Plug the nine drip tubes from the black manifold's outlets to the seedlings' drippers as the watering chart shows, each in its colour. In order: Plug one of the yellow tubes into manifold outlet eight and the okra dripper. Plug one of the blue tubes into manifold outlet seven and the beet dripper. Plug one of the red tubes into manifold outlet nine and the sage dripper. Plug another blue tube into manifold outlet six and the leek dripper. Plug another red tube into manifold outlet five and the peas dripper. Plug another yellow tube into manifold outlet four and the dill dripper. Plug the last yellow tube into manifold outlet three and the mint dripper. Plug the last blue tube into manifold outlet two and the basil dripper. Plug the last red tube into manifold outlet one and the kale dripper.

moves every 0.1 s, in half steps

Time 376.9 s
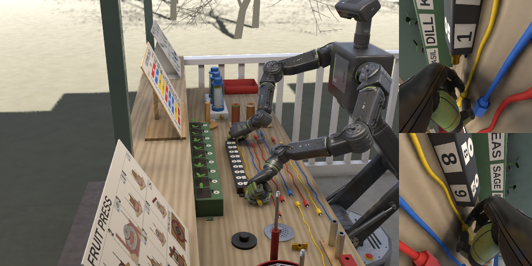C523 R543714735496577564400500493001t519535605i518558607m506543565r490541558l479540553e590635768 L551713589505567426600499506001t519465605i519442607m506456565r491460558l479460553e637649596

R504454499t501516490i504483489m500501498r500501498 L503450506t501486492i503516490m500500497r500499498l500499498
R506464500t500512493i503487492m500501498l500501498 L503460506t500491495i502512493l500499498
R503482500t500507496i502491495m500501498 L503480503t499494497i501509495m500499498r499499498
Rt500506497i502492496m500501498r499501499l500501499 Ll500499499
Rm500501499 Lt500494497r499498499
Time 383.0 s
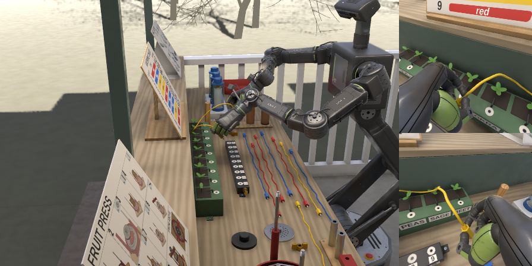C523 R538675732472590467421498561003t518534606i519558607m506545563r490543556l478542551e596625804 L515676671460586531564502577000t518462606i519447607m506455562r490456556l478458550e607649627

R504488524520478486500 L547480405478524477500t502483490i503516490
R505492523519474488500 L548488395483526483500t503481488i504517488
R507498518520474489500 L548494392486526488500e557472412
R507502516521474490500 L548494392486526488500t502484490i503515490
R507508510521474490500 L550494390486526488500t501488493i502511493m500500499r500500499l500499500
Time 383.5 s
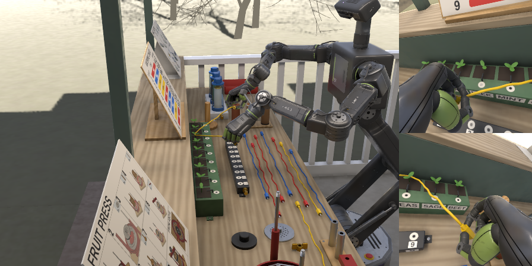C523 R540675738489598481408498540002t518535606i519558608m506545563r490543556l478542551e598620808 L529674642481595524581502558000t518460605i519449607m506455562r490456556l478458550e620641604

R508510506523476492500 L550496390486528488500t501489494i502510494
R510514502524478493500t499510495i502488493 L551502386480526488500t502487492i503512492m500501500
R517516495526478495500t498511495i503484490 L554506378473524490500t502482488i503516489m500500501
R520518489526478495500t497512493i503482487 L553514379468522490500t502480486i504518486l500501500
R519520479525478498500t501512493i502489494 L545526414469524491500t502481487i504517487
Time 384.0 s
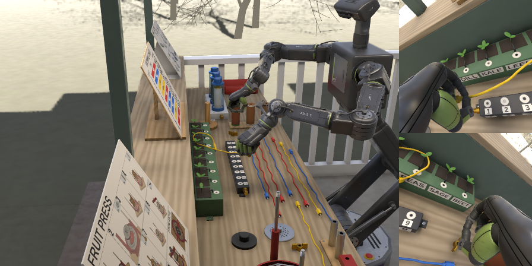C523 R543680737498600503402497518000t518540603i520551604m506545563r490543556l478542551e595618804 L543678614495600504593503536000t519461607i519448608m506455562r490457555l478458550e637634590

R507530485527480496500t502514492i503487493e482500462 L528544440465524490500i504518487
R500530492521486496500t499499503i499499504m500498512r501497510l501497509e484496463 L513540462469520491500t501484490i503515490m500500499
R496514499510494499500t499501503e492498480 Lt500489494i502511494l501499500e501498499
R501502501503498500500t500503502
Rt501508496i502493496m500501502r500500502l500500502 L504492501i502511493
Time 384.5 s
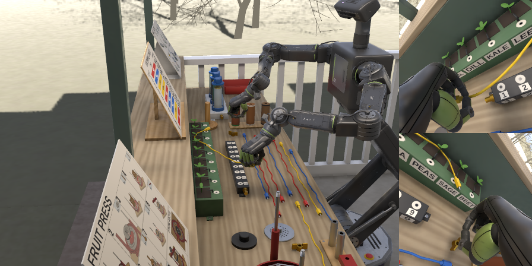C523 R543685736499599515400497509000t517541607i519552609m506543574r491540566l479539559e593618797 L545685607500599488597503524000t519461607i519448609m506455562r490457555l478458550e640633588

Rt501509494i502492494m500500497r500500497l501500497 Lm500500501l500500501
Rt501503497i500496497l501501497
Rt500502499i497498499m500500497
Rt500501499i498499499m500500497r500500497l500500498
Rm500500497l500501498
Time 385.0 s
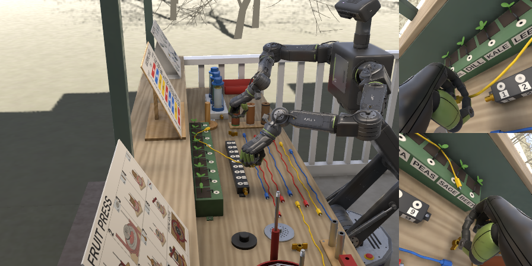C523 R543685736499599515400497509000t517541606i520552608m506543570r491540562l479539556e593618797 L545685607500599488597503525000t519461607i519448609m506455562r490457555l478458551e640633588

Rm500500497r499501498
hold
Rm500501500
Rt500501499
hold
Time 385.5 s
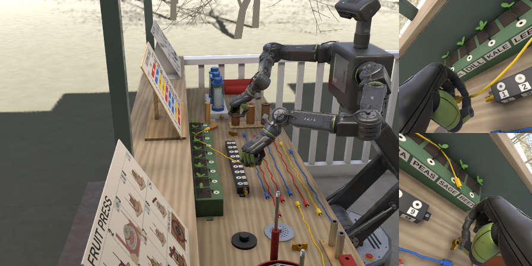C523 R543685736499599515400497509000t517540606i520552608m506544568r490541560l479540554e593618797 L545685607500599488597503525000t519461607i519448608m506455562r490457555l478458551e640633588

hold
Lt500488493
hold
Lt500487492i502512492
Lt500488493i502511493
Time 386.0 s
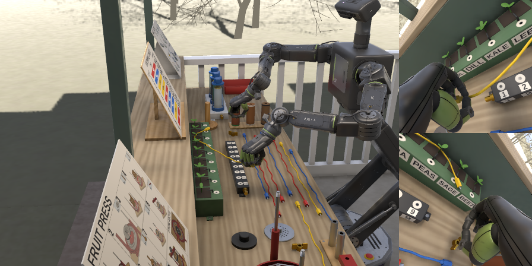C523 R543685736499599515400497509000t517540606i520552608m506544568r490541560l479540554e593618797 L545685607500599488597503525000t519461607i520448608m506455562r490457555l478458551e640633588

Lt500487492i502512492
Lt500488493i502511493
hold
hold
hold
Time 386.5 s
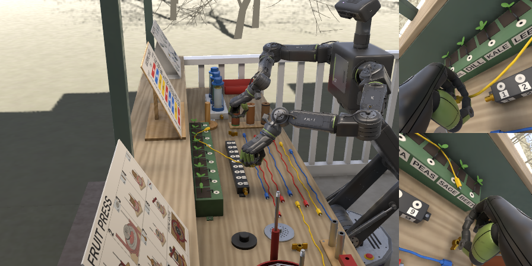C523 R543685736499599515400497509000t517540606i520552608m506544568r490541560l479540554e593618797 L545685607500599488597503525000t519461607i519448608m506455562r490457555l478458551e640633588

hold
Lt501487492i503512492
Lt500488493i502511493
hold
hold
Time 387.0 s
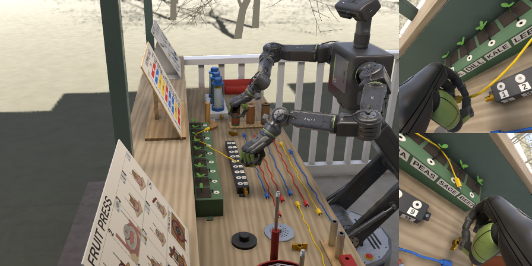C523 R543685736499599515400497509000t517540606i520552608m506544568r490541560l479540554e593618797 L545685607500599488597503525000t519461607i520448608m506455563r490457555l478458551e640633588

hold
Lt500488493
hold
hold
hold
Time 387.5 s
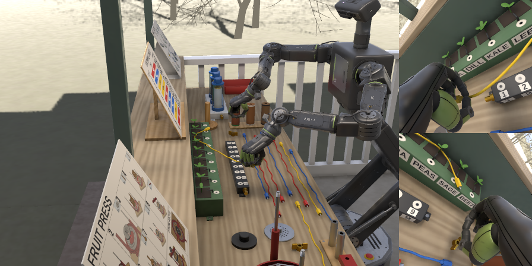C523 R543685736499599515400497509000t517540606i520552608m506544568r490541560l479540554e593618797 L545685607500599488597503525000t519461607i520448608m506455563r490457555l478458551e640633588

hold
hold
hold
hold
hold
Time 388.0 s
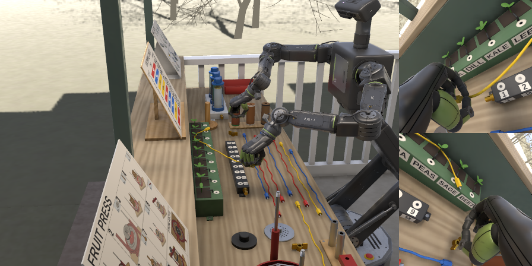C523 R543685736499599515400497509000t517540606i520552608m506544568r490541560l479540554e593618797 L545685607500599488597503525000t519461607i520448608m506455563r490457555l478458551e640633588

hold
hold
hold
hold
hold
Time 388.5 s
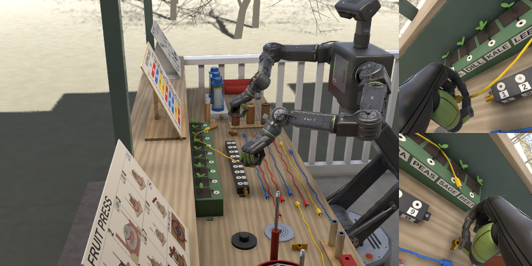C523 R543685736499599515400497509000t517540606i520552608m506544568r490541560l479540554e593618797 L545685607500599488597503525000t519461607i520448608m506455563r490457555l478458551e640633588

hold
hold
hold
hold
hold
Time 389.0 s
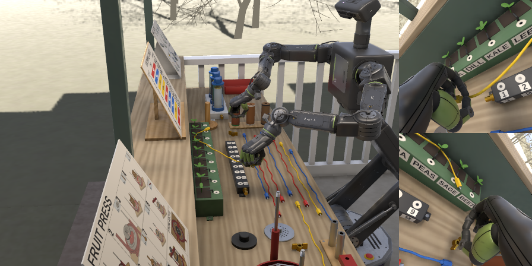C523 R543685736499599515400497509000t517540606i520552608m506544568r490541560l479540554e593618797 L545685607500599488597503525000t518461607i520449608m506455563r490457555l478458551e640633588

hold
Li502511492
hold
Li502511493
hold
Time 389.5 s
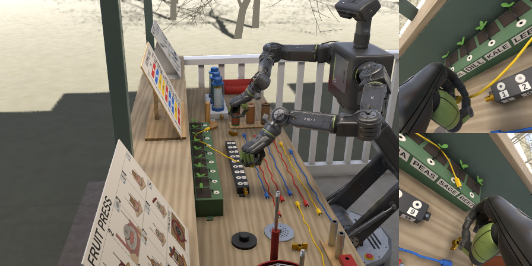C523 R543685736499599515400497509000t517540606i520552608m506544568r490541560l479540554e593618797 L545685607500599488597503525000t518461607i519449608m506455563r490457555l478458551e640633588

hold
hold
hold
hold
hold
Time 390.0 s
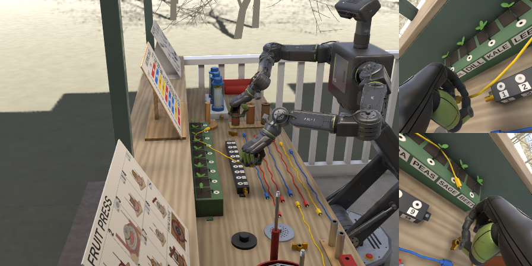C523 R543685736499599515400497509000t517540606i520552608m506544568r490541560l479540554e593618797 L545685607500599488597503525000t518461607i519449608m506455563r490457555l478458551e640633588

hold
hold
hold
hold
hold
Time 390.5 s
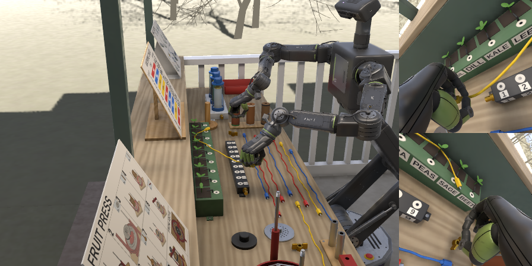C523 R543685736499599515400497509000t517540606i520552608m506544568r490541560l479540554e593618797 L545685607500599488597503525000t518461607i519449608m506455563r490457555l478458551e640633588

hold
hold
hold
hold
Lt501488493
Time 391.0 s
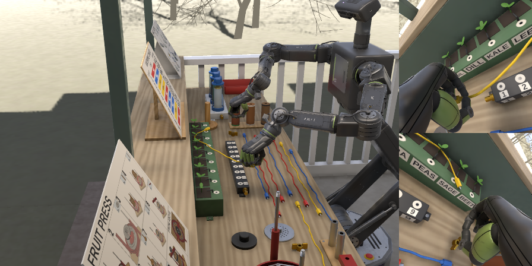C523 R543685736499599515400497509000t517540606i520552608m506544568r490541560l479540554e593618797 L545685607500599488597503525000t518461607i519449608m506455563r490457555l478458551e640633588

hold
hold
hold
hold
hold
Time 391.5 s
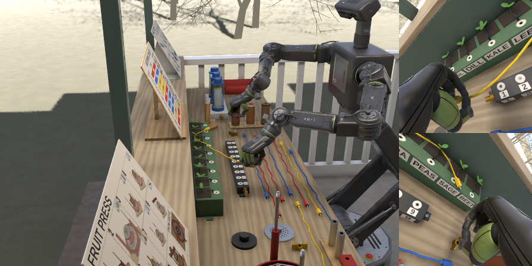C523 R543685736499599515400497509000t517540606i520552608m506544568r490541560l479540554e593618797 L545685607500599488597503525000t518461607i519449608m506455562r490457555l478458551e640633588

Lt501487492i503511492
Lt501488493i502510493
Rt501502499
hold
hold
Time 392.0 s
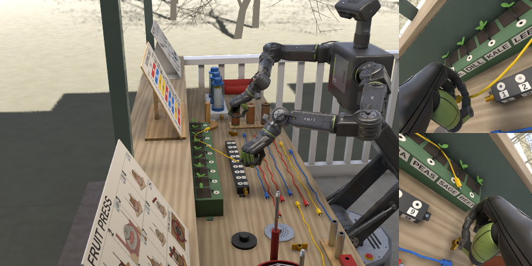C523 R543685736499599515400497509000t517540606i520552608m506544568r490541560l479540554e593618797 L545685607500599488597503525000t518461607i520449608m506455563r490457555l478458551e640633588

Lt501487492i502511492
Lt501488493i502510493
hold
hold
hold
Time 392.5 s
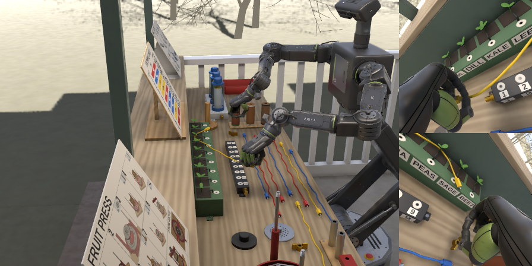C523 R543685736499599515400497509000t517540606i520552608m506544568r490541560l479540554e593618797 L545685607500599488597503525000t518461607i519449608m506455563r490457555l478458551e640633588

Lt501487493i502511493
Lt501488493i502510493
hold
Lt501487492i502511492
Lt501488493i502510493
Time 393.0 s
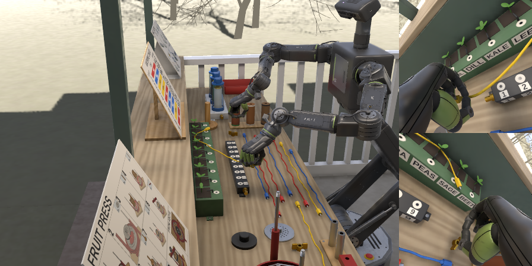C523 R543685736499599515400497509000t517540606i520552608m506544568r490541560l479540554e593618797 L545685607500599488597503525000t518461607i520449608m506455563r490457555l478458551e640633588

Rt500502499 Lt501486492i502512492
Lt501489493i502510493
hold
hold
Lt501487493i502511493
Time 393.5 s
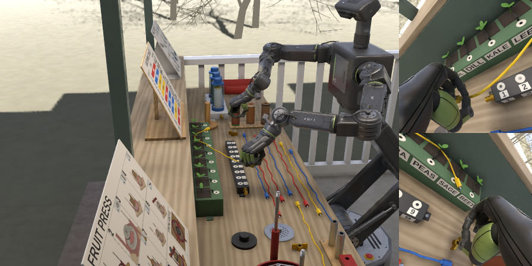C523 R543685736499599515400497509000t517540606i520552608m506544568r490541560l479540554e593618797 L545685607500599488597503525000t518461607i520449608m506455563r490457555l478458551e640633588

Lt501486492i502512492
Lt501488494i502510494
hold
Lt501487493i502511493
Lt501489493i502510493
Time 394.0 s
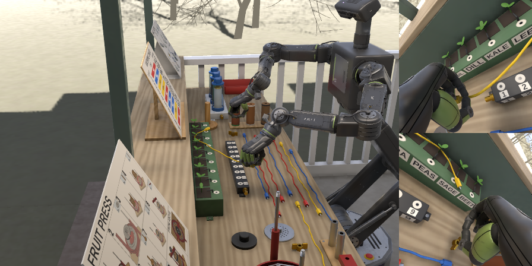C523 R543685736499599515400497509000t517540606i520552608m506544568r490541560l479540554e593618797 L545685607500599488597503525000t518461607i519449608m506455563r490457555l478458551e640633588

hold
hold
hold
Lt501487493i502511493
Lt501489493
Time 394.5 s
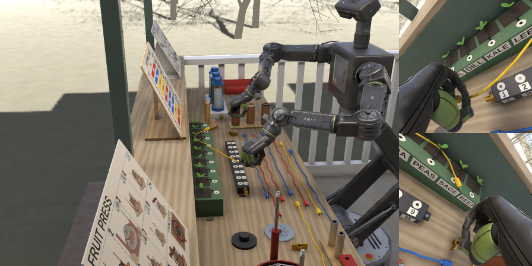C523 R543685736499599515400497509000t517540606i520552608m506544568r490541560l479540554e593618797 L545685607500599488597503525000t518461607i519449608m506455563r490457555l478458551e640633588

hold
Lt501487493
Lt501488493
hold
Ri500499499
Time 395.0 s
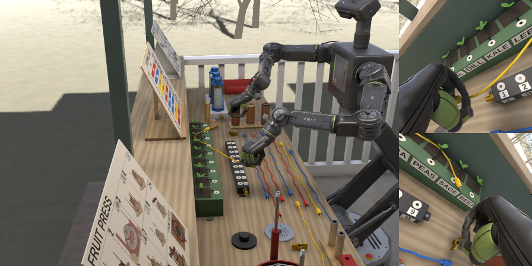C523 R543685736499599515400497509000t517540606i520552608m506544568r490541560l479540554e593618797 L545685607500599488597503525000t518461607i519449608m506455562r490457555l478458551e640633588

hold
hold
hold
hold
hold
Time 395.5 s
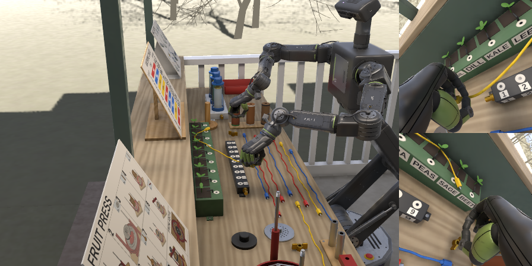C523 R543685736499599515400497509000t517540606i520552608m506544568r490541560l479540554e593618797 L545685607500599488597503525000t518461607i519449608m506455562r490457555l478458551e640633588

hold
hold
Li502510494
hold
Li502511493
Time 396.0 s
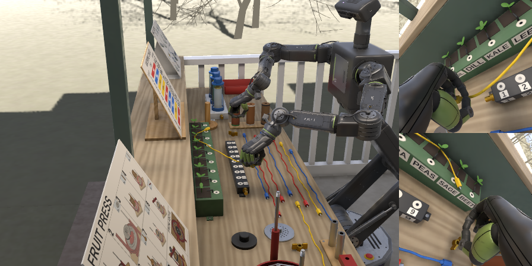C523 R543685736499599515400497509000t517540606i520552608m506544568r490541560l479540554e593618797 L545685607500599488597503525000t518461607i519449608m506455563r490457555l478458551e640633588

Li502510494
Li502511493
Li502510494
hold
Li502510493
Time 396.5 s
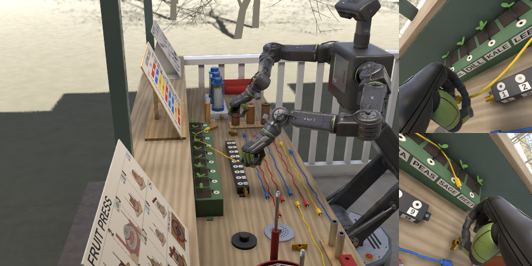C523 R543685736499599515400497509000t517540606i520552608m506544568r490541560l479540554e593618797 L545685607500599488597503525000t518461607i519449608m506455563r490457555l478458551e640633588

Ri500498499
hold
hold
hold
hold
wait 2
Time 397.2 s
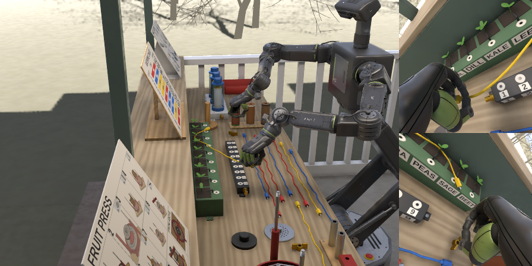C523 R543685736499599515400497509000t517540606i519552608m506544568r490541560l479540554e593618797 L545685607500599488597503525000t518461607i520449608m506455563r490457555l478458551e640633588

hold
hold
hold
Ri501498499
hold
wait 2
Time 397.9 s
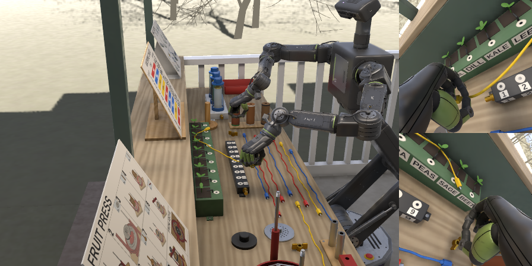C523 R543685736499599515400497509000t517540606i520552608m506544568r490541560l479540554e593618797 L545685607500599488597503525000t518461607i520449608m506455563r490457555l478458551e640633588

hold
hold
hold
hold
hold
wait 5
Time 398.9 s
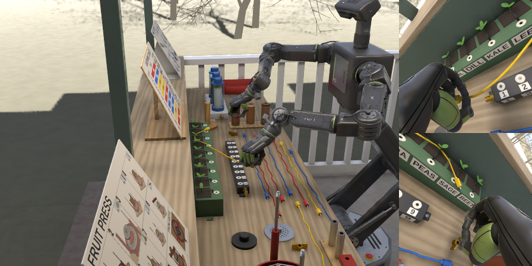C523 R543685736499599515400497509000t517540606i520552608m506544568r490541560l479540554e593618797 L545685607500599488597503525000t518461607i520449608m506455563r490457555l478458551e640633588

hold
hold
hold
hold
hold
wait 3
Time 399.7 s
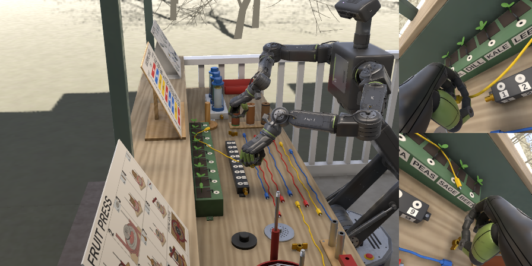C523 R543685736499599515400497509000t517540606i520552608m506544568r490541560l479540554e593618797 L545685607500599488597503525000t518461607i520449608m506455563r490457555l478458551e640633588

hold
hold
hold
hold
hold
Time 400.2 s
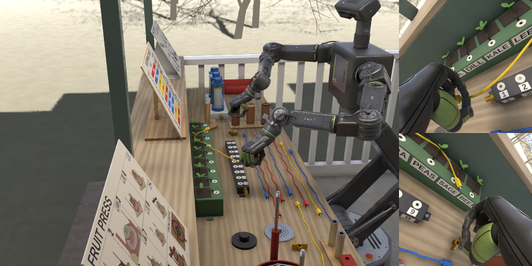C523 R543685736499599515400497509000t517540606i520552608m506544568r490541560l479540554e593618797 L545685607500599488597503525000t518461607i520449608m506455563r490457555l478458551e640633588

hold
hold
hold
hold
hold
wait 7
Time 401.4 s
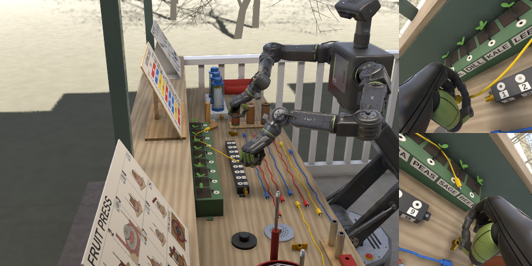C523 R543685736499599515400497509000t517540606i520552608m506544568r490541560l479540554e593618797 L545685607500599488597503525000t518461607i520449608m506455563r490457555l478458551e640633588

hold
hold
hold
hold
hold
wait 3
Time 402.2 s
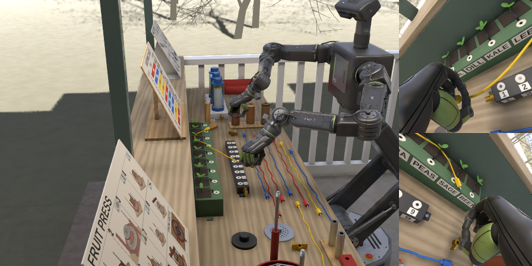C523 R543685736499599515400497509000t517540606i520552608m506544568r490541560l479540554e593618797 L545685607500599488597503525000t518461607i520449608m506455563r490457555l478458551e640633588

hold
hold
hold
hold
hold
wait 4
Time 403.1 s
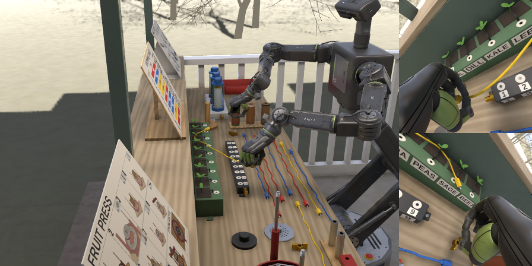C523 R543685736499599515400497509000t517540606i520552608m506544568r490541560l479540554e593618797 L545685607500599488597503525000t518461607i520449608m506455563r490457555l478458551e640633588

hold
hold
hold
hold
hold
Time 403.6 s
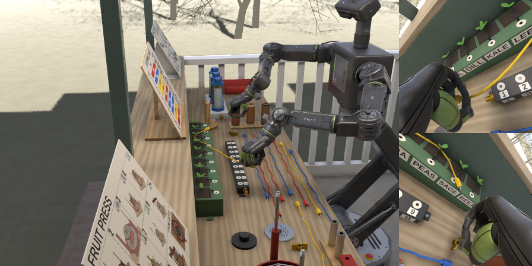C523 R543685736499599515400497509000t517540606i520552608m506544568r490541560l479540554e593618797 L545685607500599488597503525000t518461607i520449608m506455563r490457555l478458551e640633588

hold
hold
hold
hold
hold
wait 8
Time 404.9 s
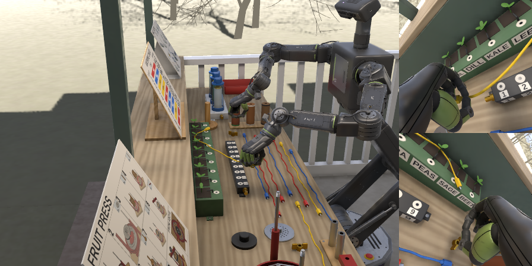C523 R543685736499599515400497509000t517540606i520552608m506544568r490541560l479540554e593618797 L545685607500599488597503525000t518461607i520449608m506455563r490457555l478458551e640633588

hold
hold
hold
hold
hold
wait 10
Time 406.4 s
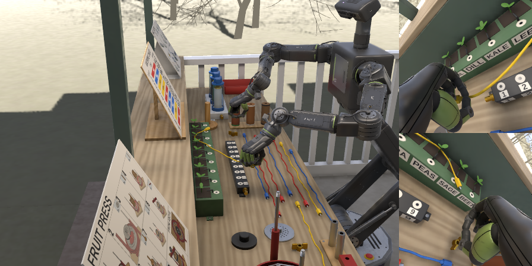C523 R543685736499599515400497509000t517540606i520552608m506544568r490541560l479540554e593618797 L545685607500599488597503525000t518461607i520449608m506455563r490457555l478458551e640633588

hold
hold
hold
hold
hold
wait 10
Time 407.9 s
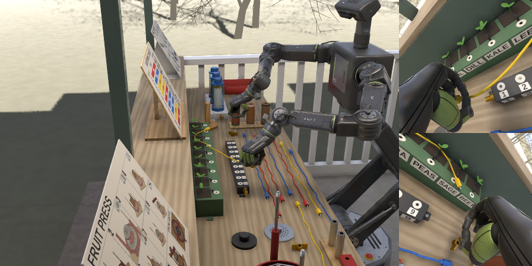C523 R543685736499599515400497509000t517540606i520552608m506544568r490541560l479540554e593618797 L545685607500599488597503525000t518461607i520449608m506455563r490457555l478458551e640633588

hold
hold
hold
hold
hold
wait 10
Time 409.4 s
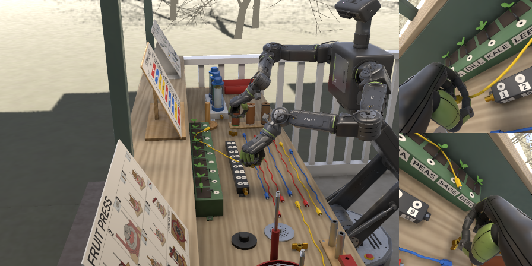C523 R543685736499599515400497509000t517540606i520552608m506544568r490541560l479540554e593618797 L545685607500599488597503525000t518461607i520449608m506455563r490457555l478458551e640633588

hold
hold
hold
hold
hold
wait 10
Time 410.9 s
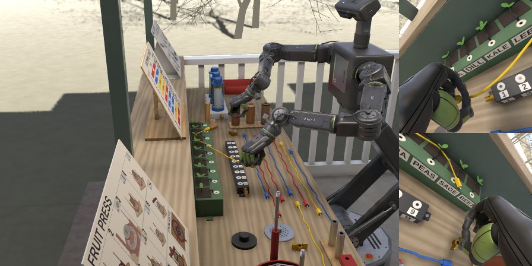C523 R543685736499599515400497509000t517540606i520552608m506544568r490541560l479540554e593618797 L545685607500599488597503525000t518461607i520449608m506455563r490457555l478458551e640633588

hold
hold
hold
hold
hold
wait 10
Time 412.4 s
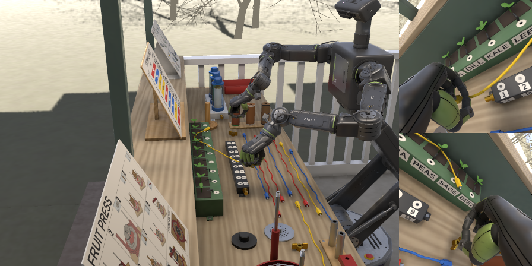C523 R543685736499599515400497509000t517540606i520552608m506544568r490541560l479540554e593618797 L545685607500599488597503525000t518461607i520449608m506455563r490457555l478458551e640633588

hold
hold
hold
hold
hold
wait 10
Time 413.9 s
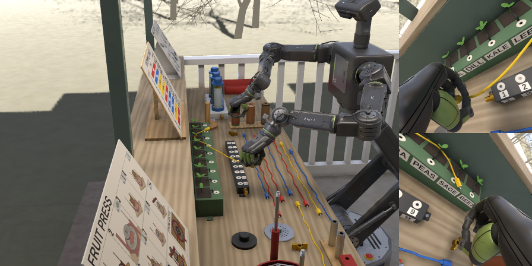C523 R543685736499599515400497509000t517540606i520552608m506544568r490541560l479540554e593618797 L545685607500599488597503525000t518461607i520449608m506455563r490457555l478458551e640633588

hold
hold
hold
hold
hold
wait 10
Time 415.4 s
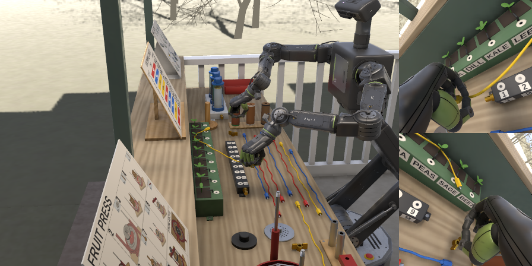C523 R543685736499599515400497509000t517540606i520552608m506544568r490541560l479540554e593618797 L545685607500599488597503525000t518461607i520449608m506455563r490457555l478458551e640633588

hold
hold
hold
hold
hold
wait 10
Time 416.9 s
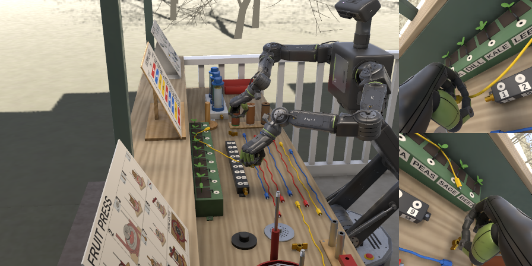C523 R543685736499599515400497509000t517540606i520552608m506544568r490541560l479540554e593618797 L545685607500599488597503525000t518461607i520449608m506455563r490457555l478458551e640633588

hold
hold
hold
hold
hold
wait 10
